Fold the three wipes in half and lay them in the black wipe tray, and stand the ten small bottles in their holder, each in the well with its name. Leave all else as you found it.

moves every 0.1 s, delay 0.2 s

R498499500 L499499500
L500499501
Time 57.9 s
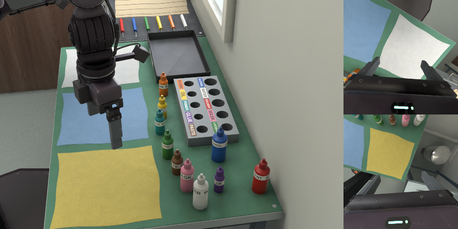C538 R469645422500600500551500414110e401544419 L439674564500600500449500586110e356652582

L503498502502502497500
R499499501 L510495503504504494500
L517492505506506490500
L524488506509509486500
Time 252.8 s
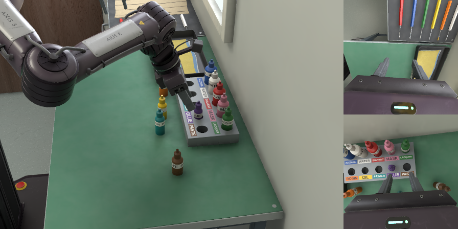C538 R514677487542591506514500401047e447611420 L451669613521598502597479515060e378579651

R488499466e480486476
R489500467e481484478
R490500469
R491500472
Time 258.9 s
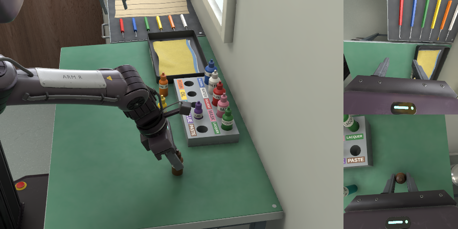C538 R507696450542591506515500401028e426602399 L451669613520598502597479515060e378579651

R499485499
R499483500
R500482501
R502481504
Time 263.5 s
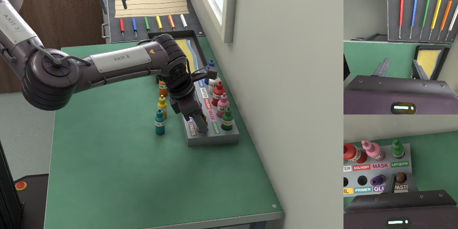C538 R524694484542591506515499401028e446615422 L451669613521598502597479515060e378579651

hold
hold
R499499500500500500510
hold
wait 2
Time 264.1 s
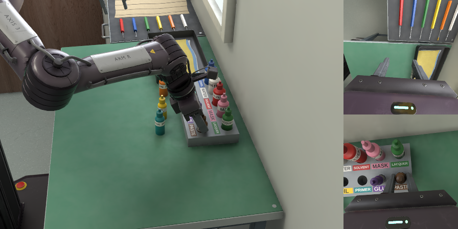C538 R524694484541591506515499401028e446615422 L451669613520598502597479515060e378579651

hold
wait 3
R498496499
R496492499
R495489499
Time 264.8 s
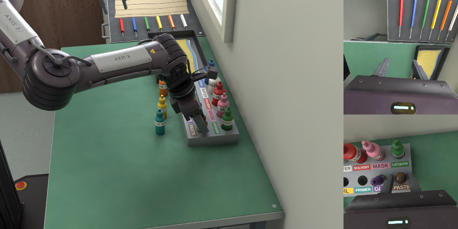C538 R524694484541591506515499401038e446615422 L451669613520598502597479515060e378579651

R495488499
R495486499
R495484499
R494483498
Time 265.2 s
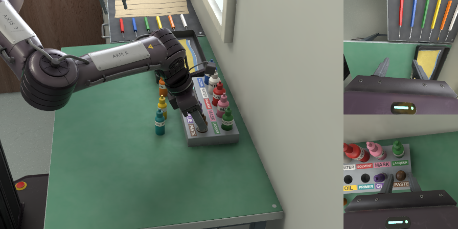C538 R522690483541591506515499401038e446614421 L451669613520598502597479515060e378579651

R494484499
R496491499
R498497499
hold
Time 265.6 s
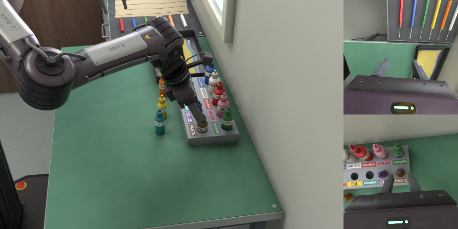C538 R520683483542591506515499401038e445612419 L451669613520598502597479515060e378579651

hold
R490496500500500500507
R481492500
R476490500
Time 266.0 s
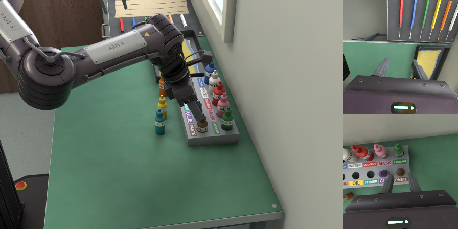C538 R520682483541591506515499401038e445612419 L451669613520598502597479515060e378579651

R474491502
R473496504
R474499506
R476500507
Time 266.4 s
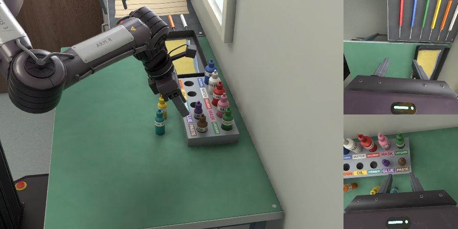C538 R507678484542591506515499401045e442611415 L451669613521598502597479515060e378579651

R478500508
R481500507501500500500e499500499
R484501505e499499499
R488503503
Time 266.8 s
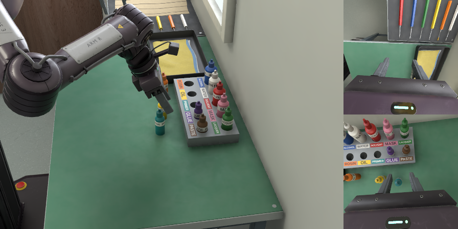C538 R499678487541591506515500401045e440612414 L451669613520598502597479515060e378579651

R490506501
R493506501
R495505500
hold
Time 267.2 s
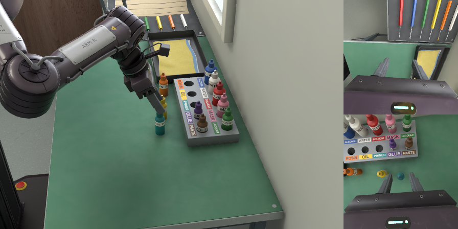C538 R494680488541591506515500401045e439612413 L451669613520598502597479515060e378579651

hold
hold
R500504499
R500509499
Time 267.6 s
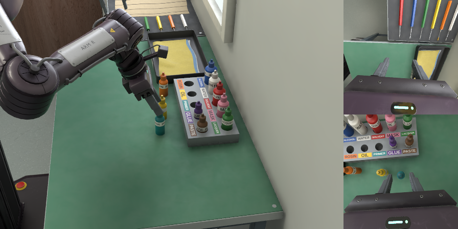C538 R493681488541591506515500401045e439613413 L451669613520598502597479515060e378579651

R500512500
R500513500500500499500
R500513500
R501513500
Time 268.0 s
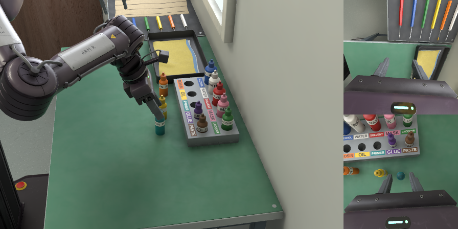C538 R494686488542591506515500401045e438614413 L451669613520598502597479515060e378579651

R500513500500500500500
R500512499
R500510499
R500508499
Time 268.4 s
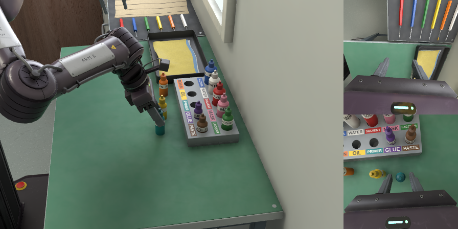C538 R495692489542591506515500401045e437616413 L451669613520598502597479515060e378579651

R500506500
R500504500
hold
hold
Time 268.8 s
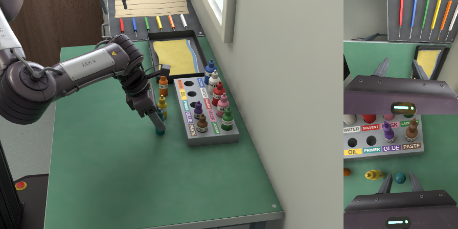C538 R495695489542591506515500401045e436616414 L451669613520598502597479515060e378579651

hold
hold
R499499499500500500496
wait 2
R499500500
R499500500500500500496
hold
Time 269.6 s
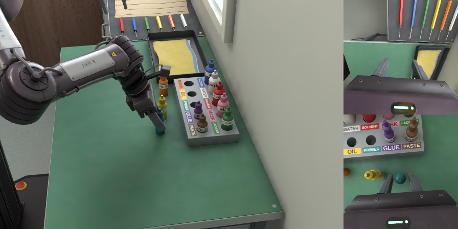C538 R495696489542591506515500401041e436617414 L451669613520598502597479515060e378579651

R500499499500500500496
hold
R499499499500500500496
hold
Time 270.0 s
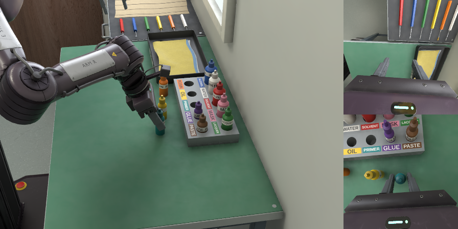C538 R495696489542591506515500401033e436617414 L451669613520598502597479515060e378579651

R499500499500500500496
hold
R499500499500500500496
hold
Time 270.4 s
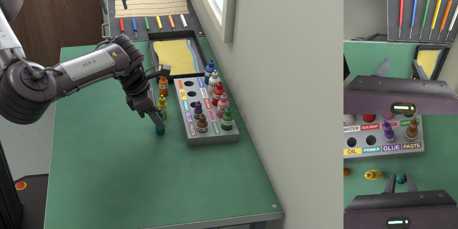C538 R495696489542591506515500401026e436617414 L451669613520598502597479515060e378579651

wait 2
R499495499
R499490499
R500486500
R499484500
R499482500
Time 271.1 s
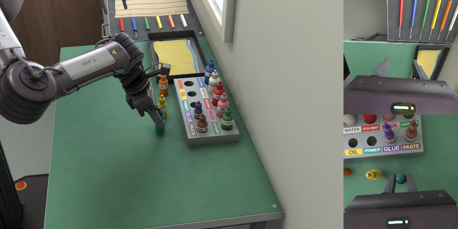C538 R495694488542591506515500401026e436616414 L451669613520598502597479515060e378579651

R500481500e507494501
R503479501
R506478503
R511480507
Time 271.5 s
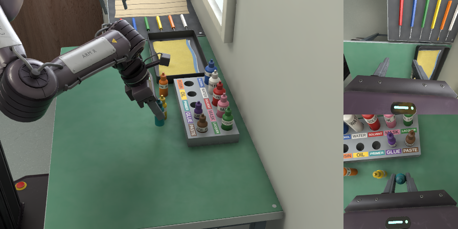C538 R495686489542591506515500401026e438614414 L451669613520598502597479515060e378579651

R517482510
R520488516
R520494521
R518498524
